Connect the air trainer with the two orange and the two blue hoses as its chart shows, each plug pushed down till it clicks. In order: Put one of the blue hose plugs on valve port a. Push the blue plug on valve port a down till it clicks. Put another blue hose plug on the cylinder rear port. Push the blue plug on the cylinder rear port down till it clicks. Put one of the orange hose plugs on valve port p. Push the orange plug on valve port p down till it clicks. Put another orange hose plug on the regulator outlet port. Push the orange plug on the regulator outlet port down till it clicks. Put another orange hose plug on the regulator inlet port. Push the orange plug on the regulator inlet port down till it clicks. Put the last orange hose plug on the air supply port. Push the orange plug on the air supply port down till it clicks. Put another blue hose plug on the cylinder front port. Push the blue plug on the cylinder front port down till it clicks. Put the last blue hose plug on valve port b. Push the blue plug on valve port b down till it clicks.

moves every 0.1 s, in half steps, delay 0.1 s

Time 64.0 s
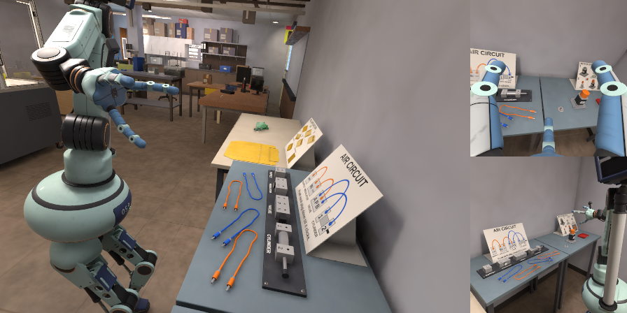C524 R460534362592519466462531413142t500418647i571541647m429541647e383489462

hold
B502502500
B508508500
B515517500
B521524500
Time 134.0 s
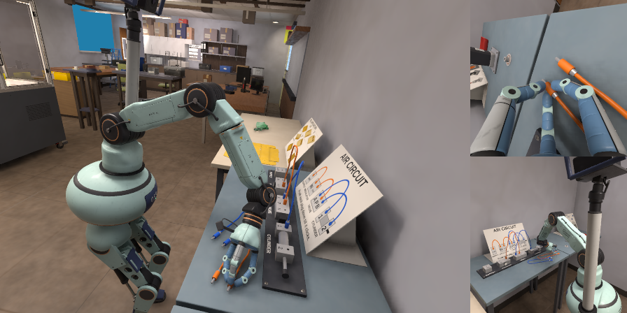C524 R513646353470565430525576560012t500487646i513505646m487505646e481538421

Rt500505498i490497495m510497495
hold
R500500500
R502496501m510498495
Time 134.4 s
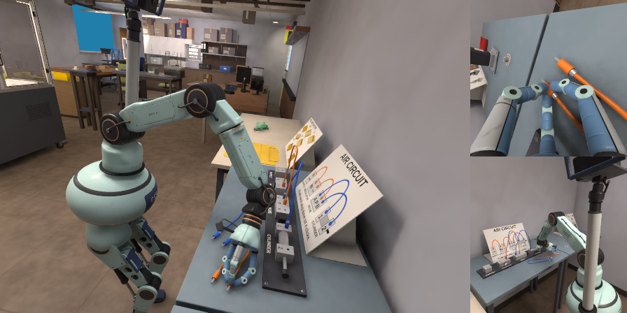C524 R513646353470565430525576560008t500490644i512504645m487504645e481538421

R501490503
R502484505
R503478506
R503474506
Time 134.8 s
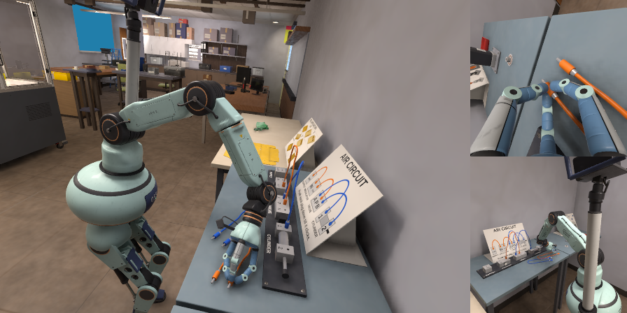C524 R513643354470565430525576560008t500491644i512504645m488504645e481536422

R503476506501502498500
R502486505
R501494503500500500500
hold
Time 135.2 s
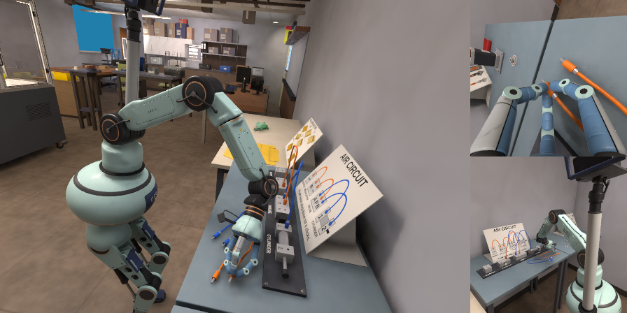C524 R514639355470565430525576560008t500491644i512504645m488504645e480533423

Ri490498495m511498495
R501498503
R500492518500500496500
R498484538498500490500
R499480561502502479500t500502499
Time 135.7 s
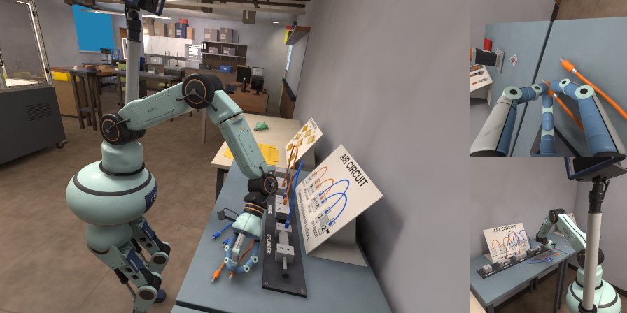C524 R514638358472565430527576560008t500491644i512504645m488505645e479532424

R500480577505502469500i489498495
R504482590507504465500
R508484597510504469500
R514484602512504473500
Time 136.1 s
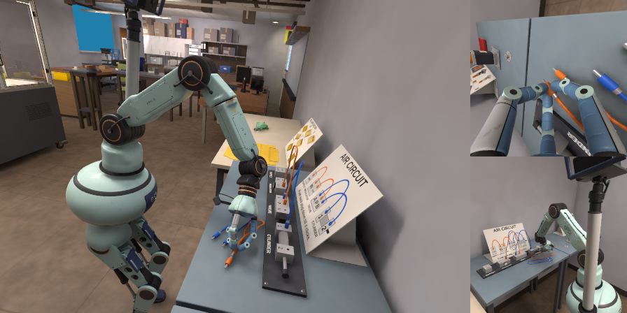C524 R515634375486573433544565561008t500491644i512505645m488505645e474521432

R518486602513504475500
R521488602514504478500
R524486603516506479500
R528488601515506481500
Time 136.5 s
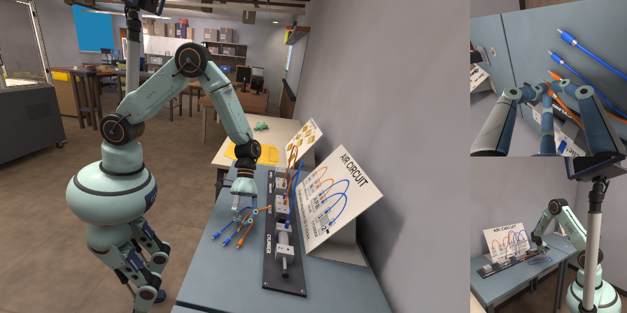C524 R519631401499581441558548565008t500491644i512505645m488505645e468511445

R531488600516504483500
R534490599516504483500
R536490598517504484500
R540490596517504484500
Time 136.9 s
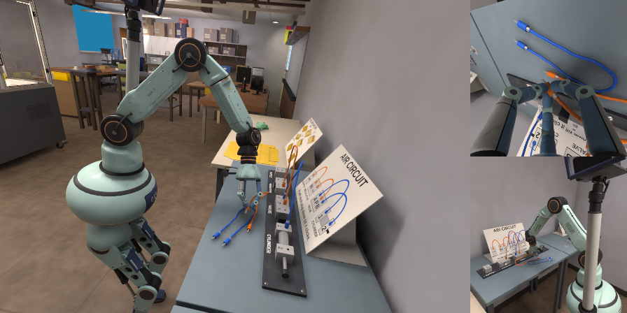C524 R525629420507585449565535567008t500491644i512505645m488505645e466508451

R543488595516504486500
R545490594518504487500
R548492593521502486500
R550492590521502486500
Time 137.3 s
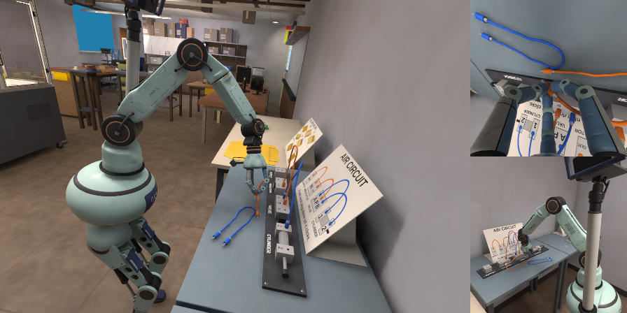C524 R536627444516591461570517569008t500491644i512505645m488505645e465508459

R551492588524502485500
R554492585525502486500
R561492582526502484500
R564494577531502485500
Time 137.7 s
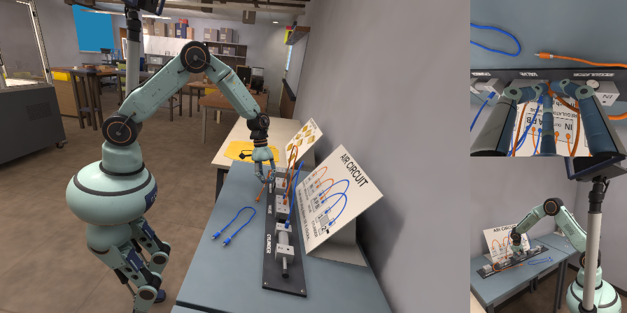C524 R546625461523594475572501569008t500491644i512505645m488505645e466510462

R564494572535500485500i488498495
R559496560535498485500
R553498546535498485500t500501499
R546500533537496486500
